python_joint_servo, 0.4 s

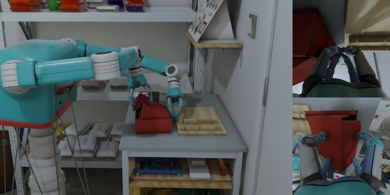R joints 100 20 -77 85 86 -84 -58, 458 48 124, 20 3 -98, -80 59 -14, 91, tips 0 -52 123, 52 0 123, 0 53 123, -52 0 123. L joints 77 36 -71 58 119 -59 -107, 606 82 51, 4 -65 -76, 67 58 -46, 1, tips 0 7 123, 8 0 123, 0 -7 123, -7 0 123. Torso joints 354. Base. Camera 620 -1367 608, -9 95 -31, 100 10 0
right.servo_j([1.749, 0.341, -1.349, 1.489, 1.498, -1.462, -1.005])
right.gripper.move(0.091)
right.move_thumb(0.000, -0.052, 0.123)
right.move_index(0.052, 0.000, 0.123)
right.move_middle(0.000, 0.053, 0.123)
right.move_ring(-0.052, 0.000, 0.123)
left.servo_j([1.352, 0.629, -1.246, 1.009, 2.079, -1.034, -1.871])
left.gripper.move(0.001)
left.move_thumb(0.000, 0.007, 0.123)
left.move_index(0.008, 0.000, 0.123)
left.move_middle(0.000, -0.007, 0.123)
left.move_ring(-0.007, 0.000, 0.123)
torso.move(0.354)
base.move(0.000, 0.000, 0.000)

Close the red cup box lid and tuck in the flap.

right.servo_j([1.731, 0.333, -1.366, 1.466, 1.459, -1.430, -1.015])
right.gripper.move(0.089)
right.move_index(0.052, 0.000, 0.124)
right.move_middle(0.000, 0.052, 0.123)
left.servo_j([1.353, 0.629, -1.246, 1.010, 2.079, -1.033, -1.869])
left.gripper.move(0.000)
left.move_thumb(0.000, 0.004, 0.120)
left.move_index(0.003, 0.000, 0.120)
left.move_middle(0.000, -0.002, 0.120)
left.move_ring(-0.003, 0.000, 0.120)
